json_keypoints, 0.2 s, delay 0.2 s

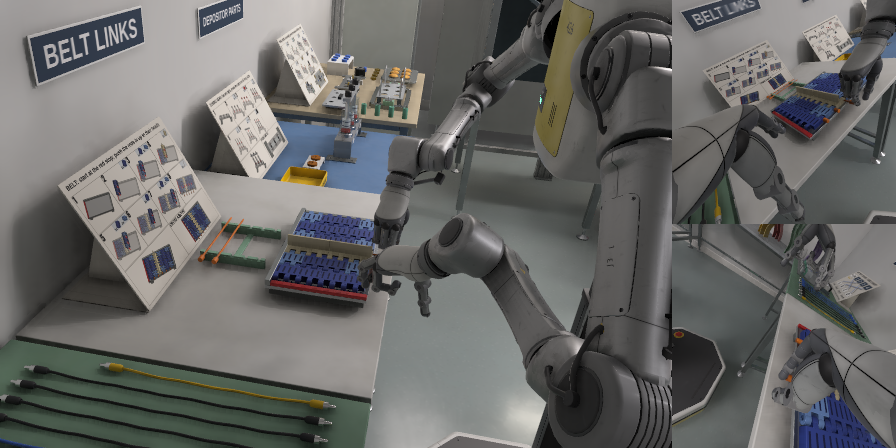R 360 -173 45, -1 -1 -100, 21 98 -1, 6, tips 16 35 134, 17 66 136, 7 47 80, -11 43 71. L 333 105 125, 0 -26 -97, -93 36 -10, 104, tips 9 10 133, 26 -110 135, 7 -113 135, -11 -44 71. Base. Camera 330 960 729, 13 -87 -48, -98 -18 6
{"right": {"points": [361.7, -172.6, 165.2, 357.6, -185.9, 45.3, 363.0, -160.9, 45.1], "thumb": [15.9, 34.7, 134.2], "index": [16.9, 66.1, 135.8], "middle": [7.0, 46.9, 79.8], "ring": [-10.8, 43.4, 71.4]}, "left": {"points": [332.9, 136.2, 241.1, 275.8, 127.4, 119.1, 390.8, 83.3, 131.2], "thumb": [8.7, 10.3, 132.9], "index": [25.5, -110.5, 135.5], "middle": [7.2, -112.7, 135.3], "ring": [-10.9, -43.6, 71.1]}, "base": [0.0, 0.0, 0.000]}

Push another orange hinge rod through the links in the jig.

{"right": {"points": [377.7, -173.1, 165.2, 373.9, -186.7, 45.3, 379.3, -161.3, 45.1], "thumb": [16.0, 34.3, 134.2], "index": [16.6, 66.9, 135.6], "middle": [6.9, 46.9, 79.7], "ring": [-10.9, 43.4, 71.7]}, "left": {"points": [332.8, 136.3, 241.1, 275.7, 127.5, 119.0, 390.6, 83.3, 131.2], "thumb": [9.1, 10.6, 133.3], "index": [25.7, -112.6, 135.3], "middle": [7.2, -112.9, 135.3], "ring": [-10.8, -43.5, 71.0]}}
